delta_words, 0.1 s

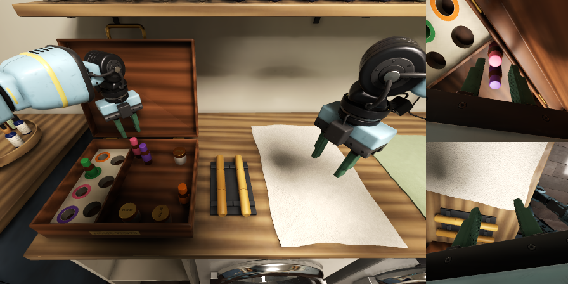R 258 303 271, 0 100 0, 43 0 -90, 50. L -273 374 470, 1 100 0, 75 0 66, 36. Base. Head 0 42. Camera 500, 0 67 74, 100 0 0

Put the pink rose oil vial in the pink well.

R right 0 L down 10 away 1 B500500500
